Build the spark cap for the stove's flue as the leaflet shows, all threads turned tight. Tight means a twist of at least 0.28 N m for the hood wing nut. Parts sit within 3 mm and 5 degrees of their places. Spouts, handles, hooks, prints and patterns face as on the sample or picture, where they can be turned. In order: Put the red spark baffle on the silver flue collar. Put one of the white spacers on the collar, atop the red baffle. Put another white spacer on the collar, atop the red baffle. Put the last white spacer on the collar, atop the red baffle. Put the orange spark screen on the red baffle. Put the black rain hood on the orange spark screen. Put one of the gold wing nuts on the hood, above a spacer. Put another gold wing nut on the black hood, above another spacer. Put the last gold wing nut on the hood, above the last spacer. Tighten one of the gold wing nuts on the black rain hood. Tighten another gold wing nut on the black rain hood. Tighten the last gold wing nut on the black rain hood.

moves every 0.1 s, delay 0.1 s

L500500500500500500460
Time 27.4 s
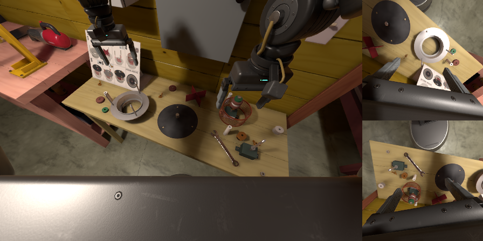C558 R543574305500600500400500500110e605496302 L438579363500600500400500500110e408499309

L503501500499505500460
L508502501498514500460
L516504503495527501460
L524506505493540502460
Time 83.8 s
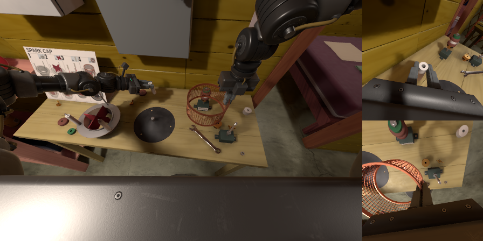C558 R545596326500600500600500501003e601506310 L455617377580545539544500410020e369553303

L442477488496505507500
L443478488497505506500e476481471
L442480487498505505500e478486471
L442481487499505503500
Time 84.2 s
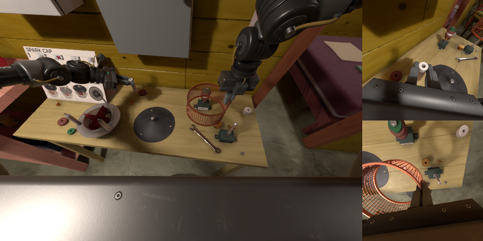C558 R545596326500600500600500501003e601506310 L432609372579552532538500407020e359545291

L441481487499505502500
L441483486499505501500
L443485487499505500500
L447488488500505500500
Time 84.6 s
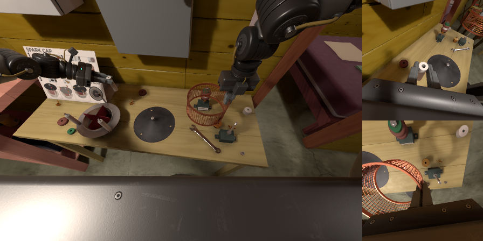C558 R545596326500600500600500501003e602506310 L409602366580553527532500405020e353542282

L458491491500504500500e496500493
L471496493499503500500e499503498
L485499497
L495501499
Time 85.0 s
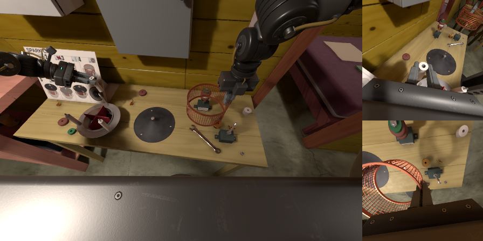C558 R546596326500600500600500501003e602506311 L397601363582553523527500404020e352542280

hold
L501501500
L500500500
hold
hold
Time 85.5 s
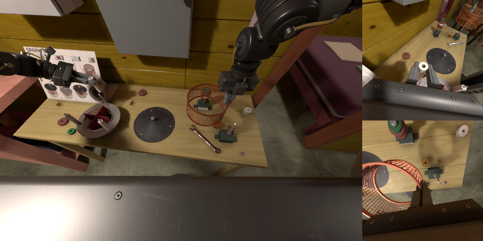C558 R546596326500600500600500501003e602506310 L397601363581553523527500404020e352543280

hold
L500499499
L498500497
L497500495
L496500494
L496500495
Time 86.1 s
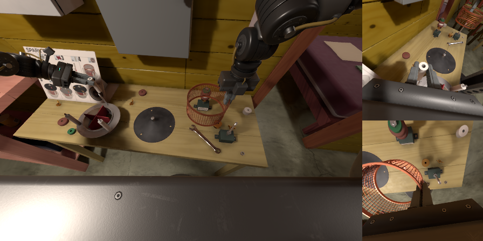C558 R545596326500600500600500501003e601506310 L396601362581553523527500404020e352543279

L496501495
L498502496
L499503497
L499504498
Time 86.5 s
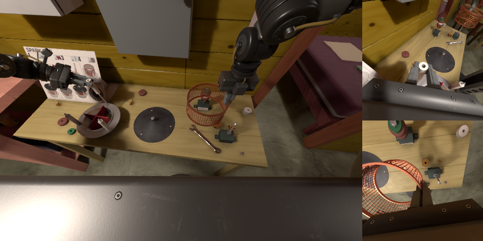C558 R545596326500600500600500501003e601506310 L395602360581553523527500404020e351543278

L499505499
L500506500
L500507500
L500506500
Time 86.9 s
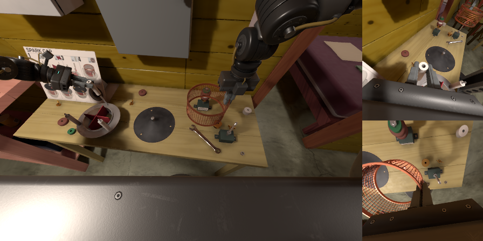C558 R545596326500600500600500501003e601506310 L394604360582553523527499404020e351544278

L500505500
L500505500
L500505500
L499504500
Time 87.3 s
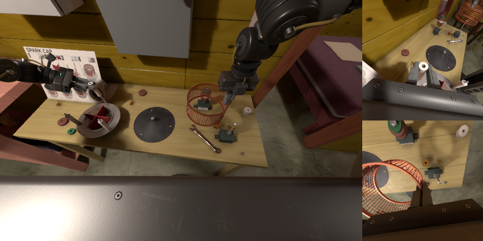C558 R545596326500600500600500501003e601506311 L395606360582553523527500404020e351545278

L500500500
hold
hold
hold
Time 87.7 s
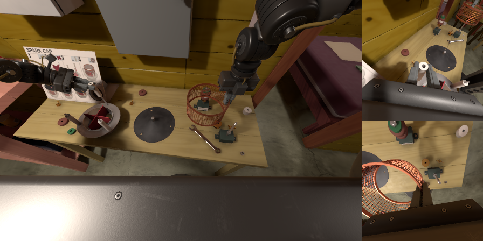C558 R545596326500600500600500501003e601506310 L395606360582553523527500404020e351545278

hold
hold
L499500499
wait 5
L500500499
L500500500
hold
hold
